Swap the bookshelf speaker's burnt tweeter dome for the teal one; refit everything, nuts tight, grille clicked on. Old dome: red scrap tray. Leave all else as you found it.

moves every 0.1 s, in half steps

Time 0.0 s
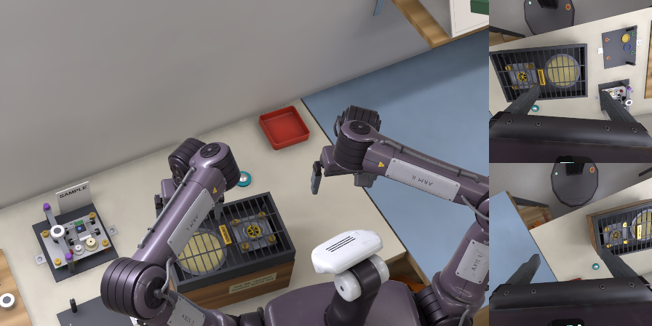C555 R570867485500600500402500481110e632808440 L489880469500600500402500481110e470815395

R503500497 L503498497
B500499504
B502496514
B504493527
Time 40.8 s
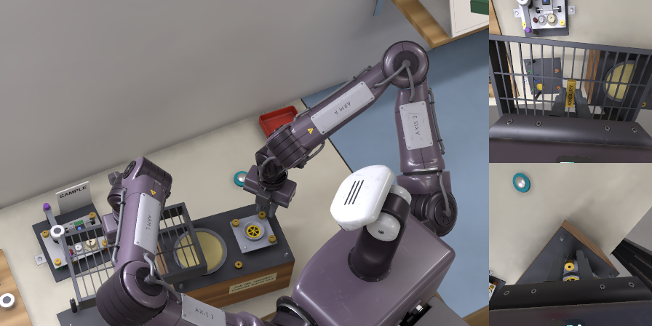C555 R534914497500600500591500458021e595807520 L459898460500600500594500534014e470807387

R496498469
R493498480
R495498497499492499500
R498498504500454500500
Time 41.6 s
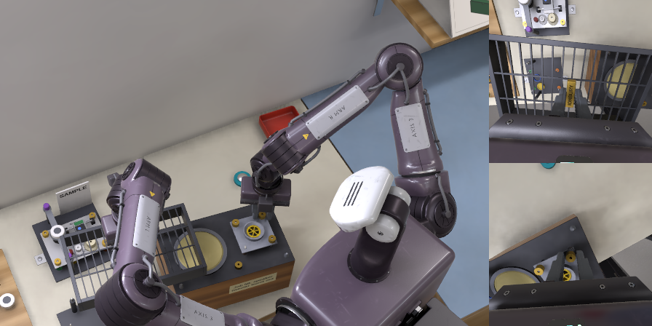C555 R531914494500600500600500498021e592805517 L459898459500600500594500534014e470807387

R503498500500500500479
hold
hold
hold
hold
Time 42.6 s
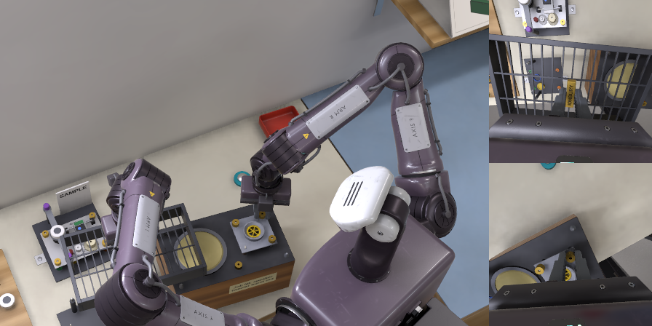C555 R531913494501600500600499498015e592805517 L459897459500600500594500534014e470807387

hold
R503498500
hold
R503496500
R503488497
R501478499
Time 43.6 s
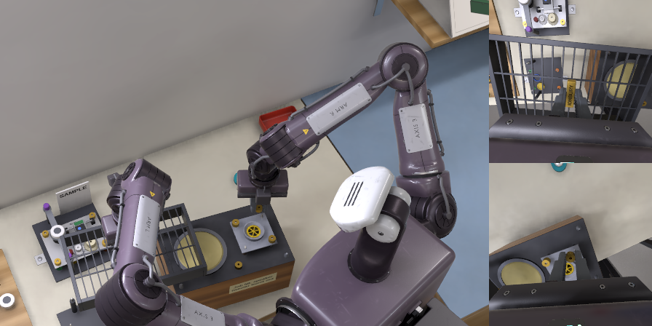C555 R528908495501600500600499509015e592802515 L459897459500600500594500534014e470807387

R472500511500468503500e475496484
R474502513501468501500
R481512509500476500500
R488526505500486500500
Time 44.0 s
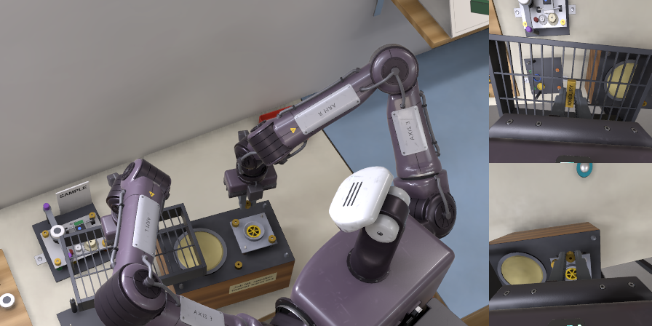C555 R522909498500600500595500531015e588802512 L459898459500600500594500534014e470807387

R497544503501494501500e473536521
R500552500e474546528
R503542500
R504524499500500500510
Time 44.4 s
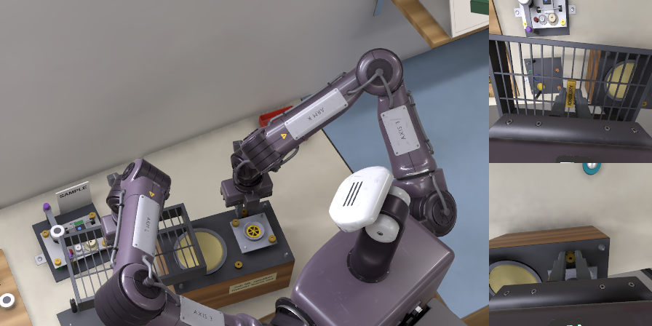C555 R521918498500600500594500534015e583809516 L459898459500600500594500534014e470807386

R504510499
hold
hold
hold
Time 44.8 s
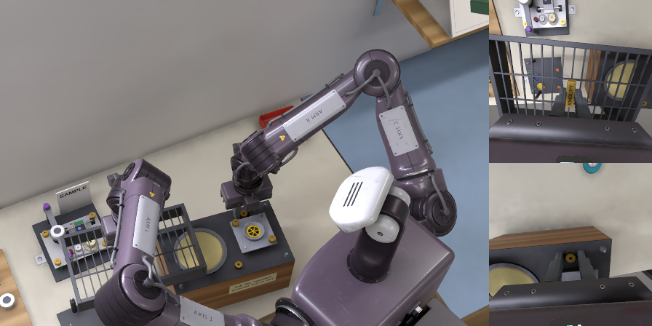C555 R521921498500600500594500534025e582810517 L459897459500600500594500534014e470807386

hold
R504488499
R504474499
R503454497
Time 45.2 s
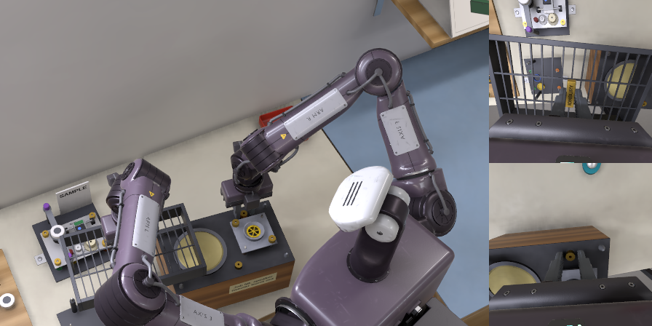C555 R521918498500600500594500534025e583808516 L459898459500600500594500534014e470807386

R504442496
R515452487
R526470472500500500496
R541486453500504500500e519488497
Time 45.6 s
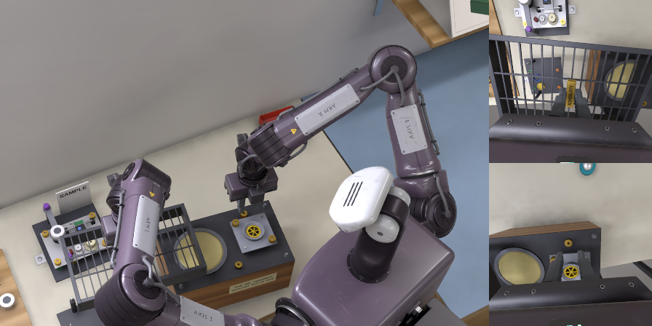C555 R523908495500600500594500534025e589804515 L459897459500600500594500534014e470807386

R553494439e517490498
R555498438500504500500e514494501
R549498443e510498502
R535500458499502499500e504500502
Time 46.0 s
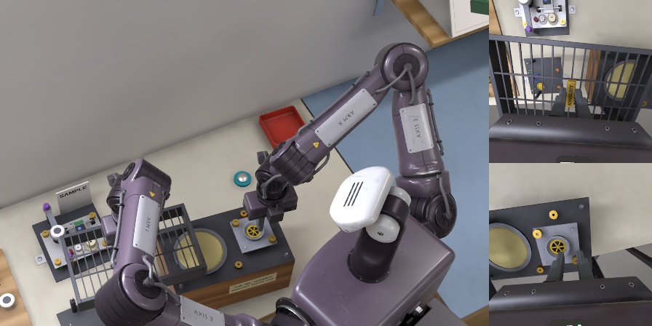C555 R533908483500600501595500531021e593802515 L459897459500600500594500534014e470807387

R523500474499502499500
R512500489
hold
hold
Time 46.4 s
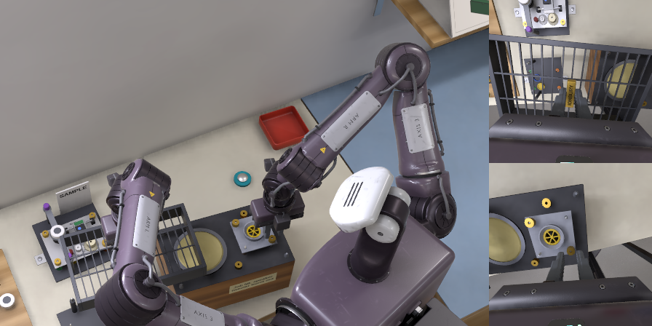C555 R537908479500600500595500530021e593802515 L459898459500600500594500534014e470807387

hold
R503512497
R504524496
R504528499
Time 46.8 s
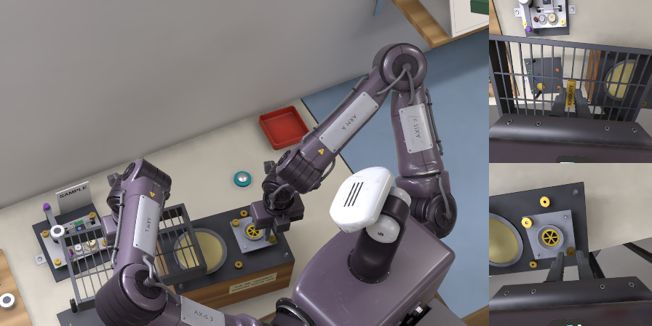C555 R537910479501600500595499530021e591803515 L459897459500600500594500534014e470807387

R503524500
R503514500
hold
hold
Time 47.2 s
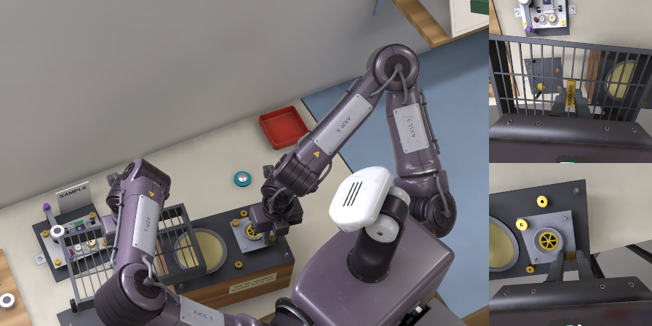C555 R537914479501600500595499530021e589805516 L459898459500600500594500534014e470807387

R504498499500500503479
hold
R503500500500500500500
hold
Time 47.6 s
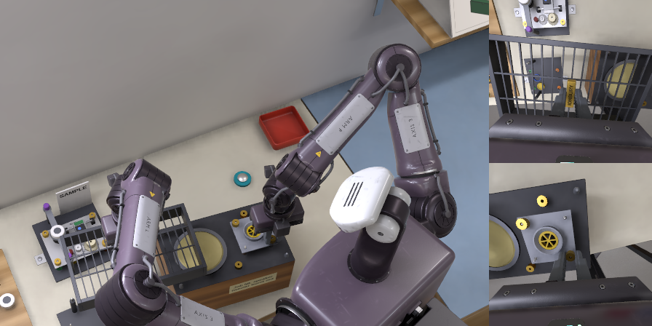C555 R537914479500600500595500530015e590805516 L459897459500600500594500534014e470807387

hold
hold
R503500500500454500500e495490488
R503500500500408500500
R503500500500394500500
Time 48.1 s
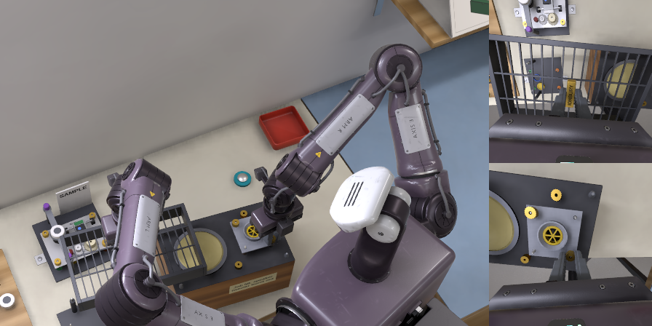C555 R537914479500600500579500561015e590803514 L459897459500600500594500534014e470807387

R503500500500400500510e495484480
R503500500500438500506
R501500499500480500500
hold
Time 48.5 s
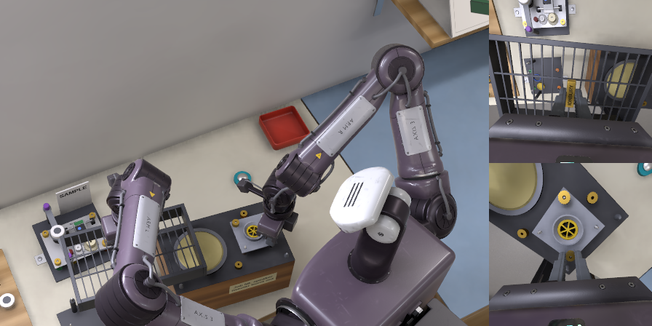C555 R537914479500600500542500591019e590800512 L459898459500600500594500534014e470807387

hold
hold
R503498500
R495498507
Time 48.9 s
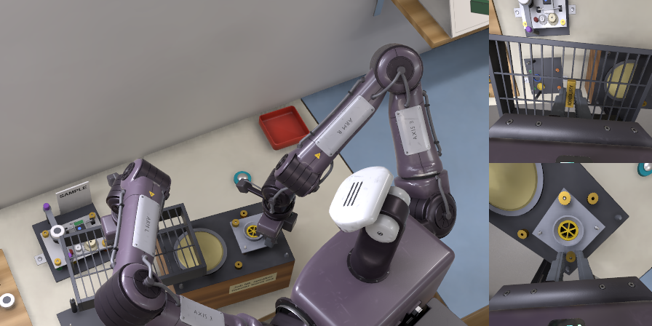C555 R537914479500600500542500591021e589800512 L459898459500600500594500534014e470807387

R492498512
R523500498
R551500482
R534498478
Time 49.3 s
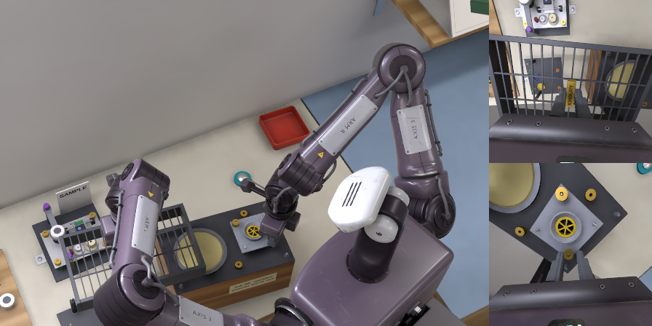C555 R540914478500600499542500591021e592800513 L459898459500600500594500534014e470807387

R495498486
R462500502
R454500517
R472500520
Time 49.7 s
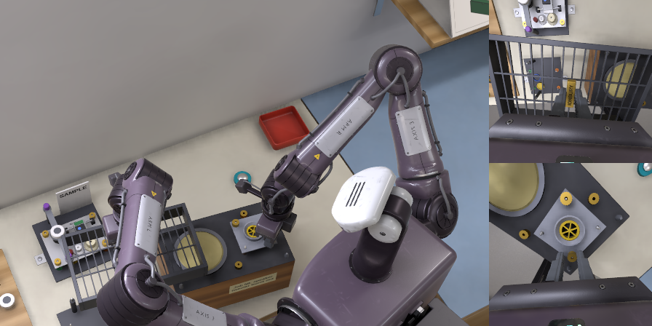C555 R535914479501600500543500591022e588801512 L460897459500600500594500534014e470807387

R505500514
R543500497e525494504
R561498478
R537498475
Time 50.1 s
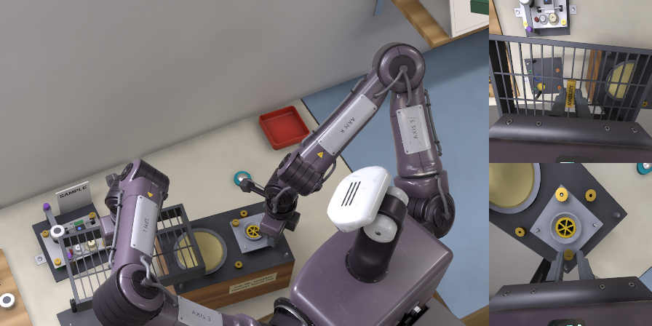C555 R538914479500600499542501591022e592800513 L459898459500600500594500534014e470807386

R492498485
R460500503
R452502518
R472502520
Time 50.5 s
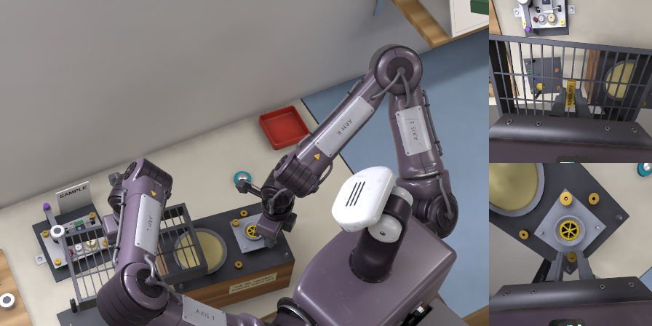C555 R536914478500600500543500590022e588801511 L460897459500600500594500534014e470807387

R508500515
R544498495
R561498478e527492503
R537498478e505492493
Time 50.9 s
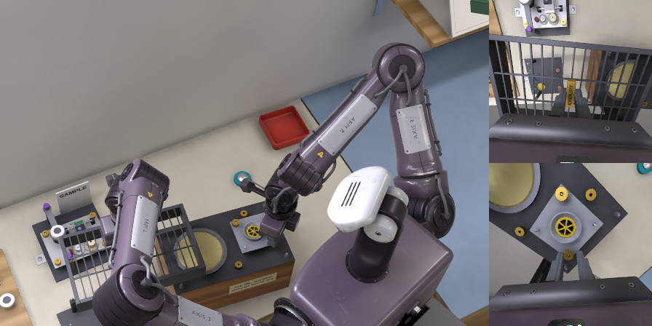C555 R540914478500600499542501591021e592800513 L459898459500600500594500534014e470807386

R492498485e478500490
R459500502
R452500518
R472500520
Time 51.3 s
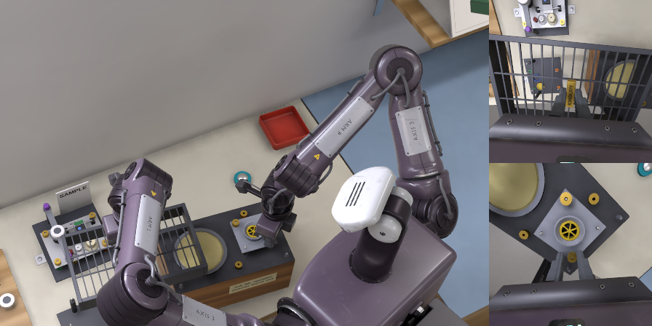C555 R536914478500600500543500590022e588800511 L460897459500600500594500534014e470807387

R506500513
R544498495
R561498478
R535498477
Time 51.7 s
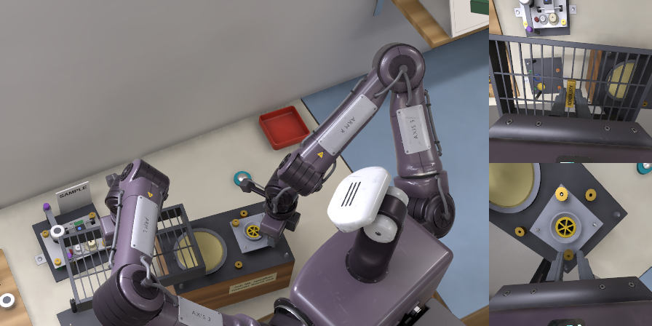C555 R540914478500600500542500591021e592800513 L459898459500600500594500534014e470807386

R492498485
R460500503e465500485
R452500518
R472500520
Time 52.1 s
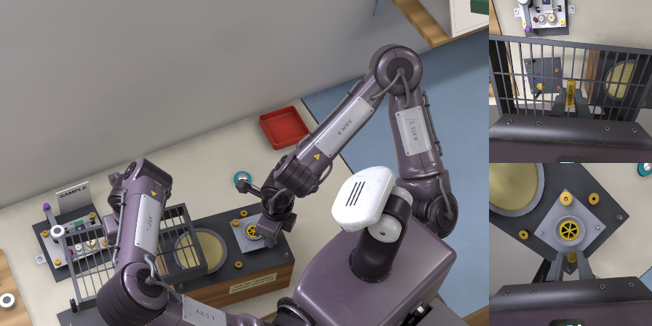C555 R535914479501600500543500591022e588800511 L460897459500600500594500534014e470807387

R508500515
R544498495
R561498478
R534498478
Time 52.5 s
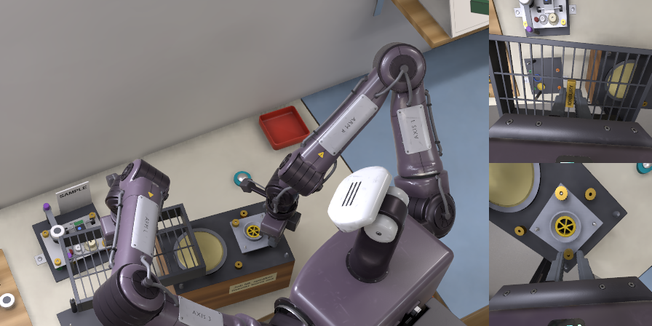C555 R540914478500600499542500591021e592800513 L459897459500600500594500534014e470807386

R494500484
R472500496
R474500507
R485500508
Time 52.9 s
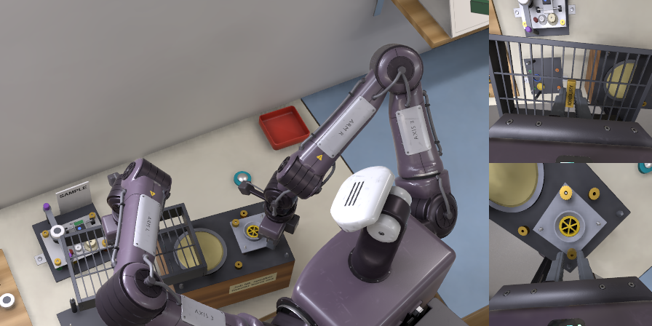C555 R537914478501600500543500590022e589801512 L459898460500600500594500534014e470807387

R501498504501506501500
R508498503501544501500e504504504
R507498502500578500500e502512511
R504500502500558500500
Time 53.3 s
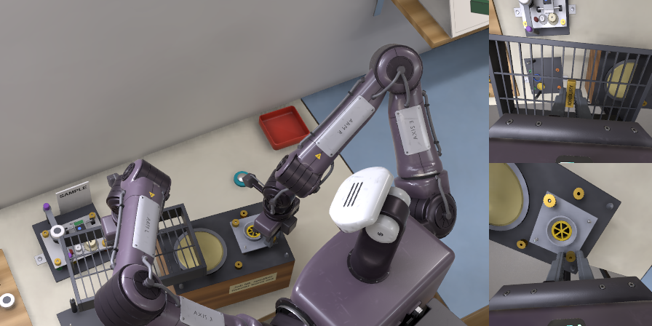C555 R537914478500600500568500573021e589802513 L459897459500600500594500534014e470807386

R501500501500522500500
hold
R503498497500500500479
hold
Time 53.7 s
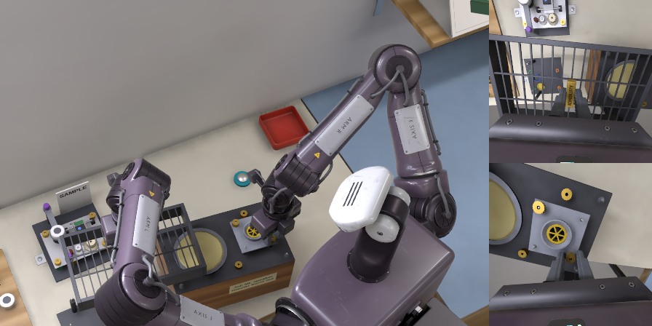C555 R537914479500600500575500566021e589802514 L459898459500600500594500534014e470807387

R504498499
hold
hold
R503496500
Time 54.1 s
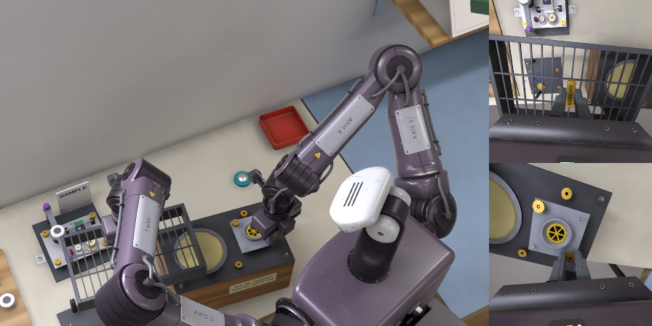C555 R537914479500600500575500566015e589802514 L459897459500600500594500534014e470807387

R503492500
hold
hold
hold
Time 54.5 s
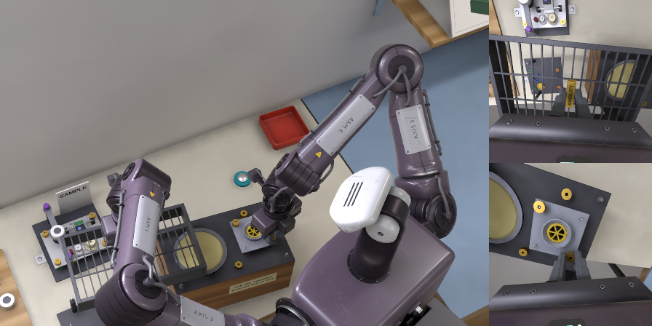C555 R537913479500600500575500566015e590802513 L459897459500600500594500534014e470807387

R503488497
R503478497
R500474492500506500500
R497478484500516500500
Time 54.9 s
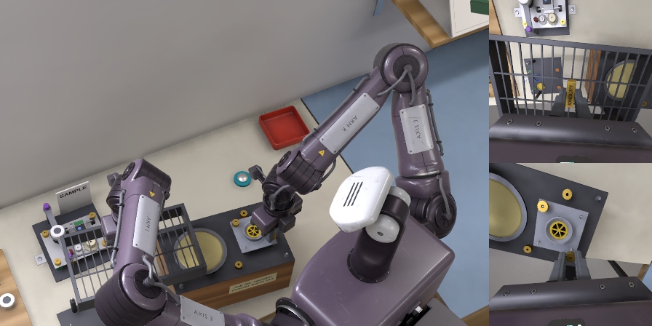C555 R536909478500600500578500563015e592801513 L459897459500600500594500534014e470807387

R490486477500524500500
R488494471500530500500
R486500469500532500500e472502490
R488504471499532501500e472502490
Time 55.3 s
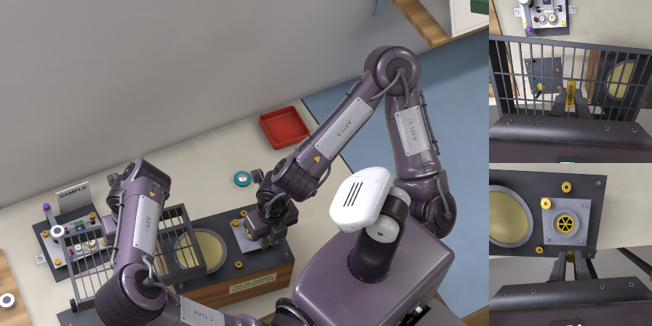C555 R533908472501600500589499546015e587801511 L459898459500600500594500534014e470807387

R493512477499524501500e470510497
R497526484500514500500e467516500
R500544494500506500500
R501552499
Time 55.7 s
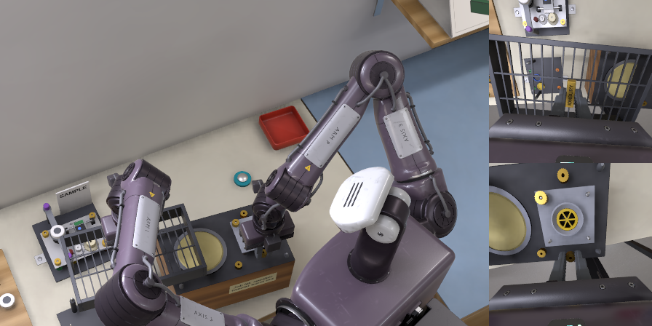C555 R532916469501600500594499535015e580804510 L459898459500600500594500534014e470807387

R503542500
R504524499501500501510
R504510499
hold
